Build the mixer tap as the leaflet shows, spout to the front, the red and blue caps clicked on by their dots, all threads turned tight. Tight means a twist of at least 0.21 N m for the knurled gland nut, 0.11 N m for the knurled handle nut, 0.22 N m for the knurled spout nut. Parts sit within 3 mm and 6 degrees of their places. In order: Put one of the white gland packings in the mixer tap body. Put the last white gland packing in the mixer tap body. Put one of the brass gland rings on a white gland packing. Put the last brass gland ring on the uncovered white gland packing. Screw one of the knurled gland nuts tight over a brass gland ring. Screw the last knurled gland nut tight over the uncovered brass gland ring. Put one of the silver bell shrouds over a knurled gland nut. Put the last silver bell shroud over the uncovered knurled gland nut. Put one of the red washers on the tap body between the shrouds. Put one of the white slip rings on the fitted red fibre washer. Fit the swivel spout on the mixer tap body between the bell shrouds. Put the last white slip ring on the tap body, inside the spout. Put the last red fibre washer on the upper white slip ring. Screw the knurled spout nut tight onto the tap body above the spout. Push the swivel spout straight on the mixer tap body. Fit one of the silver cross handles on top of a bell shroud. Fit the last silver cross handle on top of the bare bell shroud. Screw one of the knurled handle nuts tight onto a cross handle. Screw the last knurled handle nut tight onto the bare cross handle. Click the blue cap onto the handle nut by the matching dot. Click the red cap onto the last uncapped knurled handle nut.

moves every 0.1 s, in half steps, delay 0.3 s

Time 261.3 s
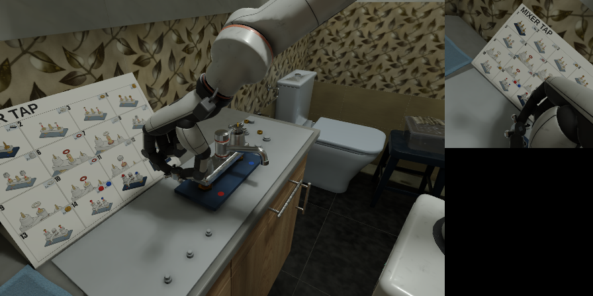C531 R475577356500600501406500535011t525543655i525586657m509564589r485560580l469560572e594461323

R516486532500476500500
R517486534500474500500
R519486537498472501500
R525486544500466500500
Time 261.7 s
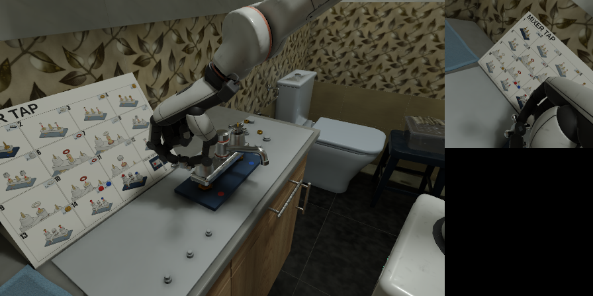C531 R478575363500600501402500519011t525543655i525586657m509564589r485560580l469560572e595460325

R527488547500464500500
R526492545500464500500
R521496536500466500500
R515502521499474498500
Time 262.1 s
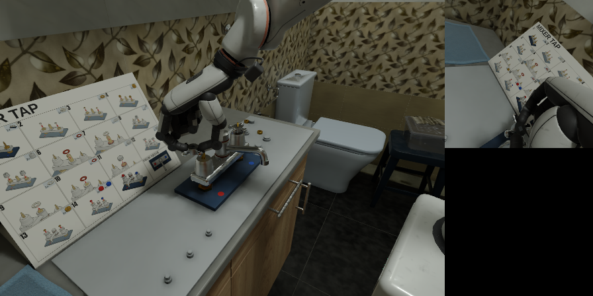C531 R483572372500600501400500495011t525543655i525586657m509564589r485560580l469560572e594461329

R510502511499484498500
hold
hold
hold
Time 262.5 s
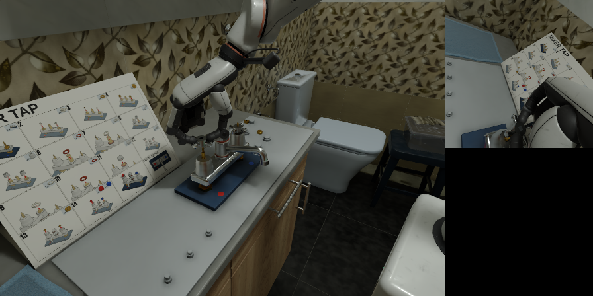C531 R486572377499600501403499475011t525543655i525586657m509564589r485560580l469560572e591463334

hold
hold
hold
R504500498
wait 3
R503502501
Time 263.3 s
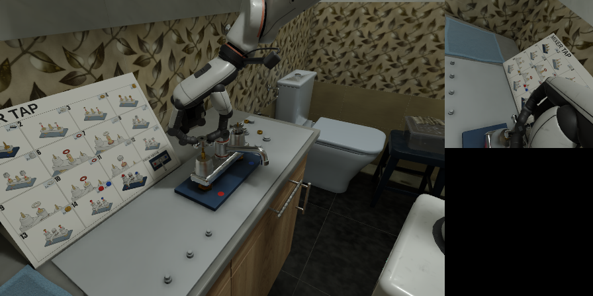C531 R486573377500600501403500475011t525543655i525586657m509564589r485560580l469560572e591463334

R505506502497500499500
R505510502
R503512501
R502514499
R502514499
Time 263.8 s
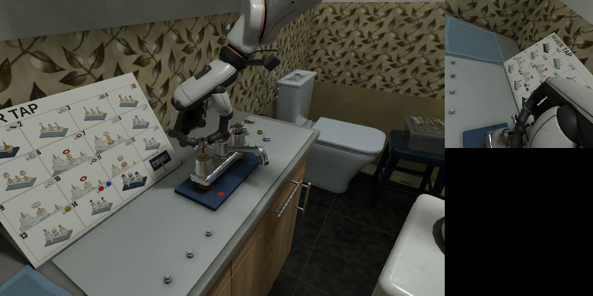C531 R486574377500600500403500475011t525543655i525586657m509564589r485560580l469560572e590463335

R501508502
hold
R502498499
R503500496
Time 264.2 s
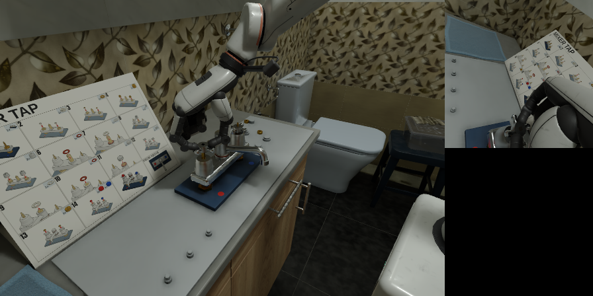C531 R486577377500600499403500475011t525543655i525586657m509564589r485560580l469560572e589464336

R503500496
R505500497
R505500502
R504500503
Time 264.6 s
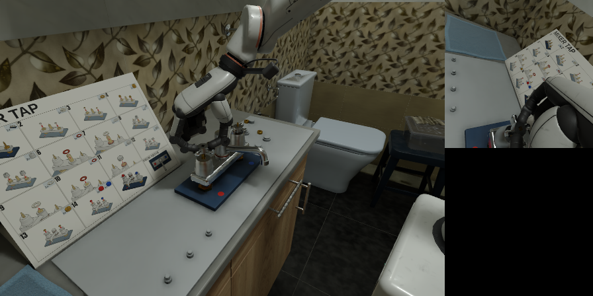C531 R486578377500600499403500475011t525543655i525586657m509564589r485560580l469560572e589464336

R501508502
R502514499
R502514499
R502508499
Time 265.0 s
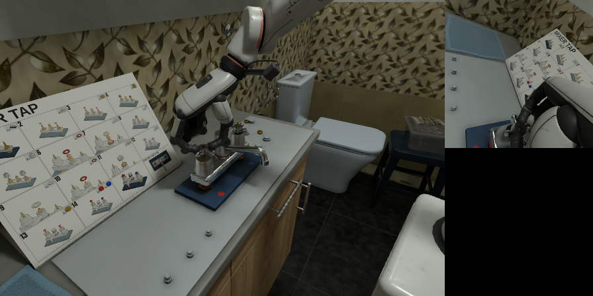C531 R486578377500600499403500475010t524543654i525586657m509564589r485560580l469560572e589464336

hold
hold
hold
Rt500507497i501493497r500501500
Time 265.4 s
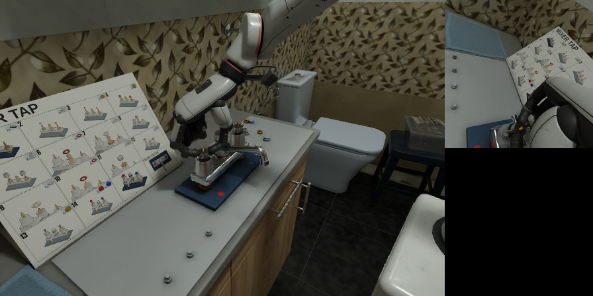C531 R486581377500600499403500475010t524543654i525586657m509564589r485560580l469560572e587464337

Rt500502499i500497499
Rt500499500i500501500r500499500
Rt500499500i500501500r500499500
Rt500498500i500502500
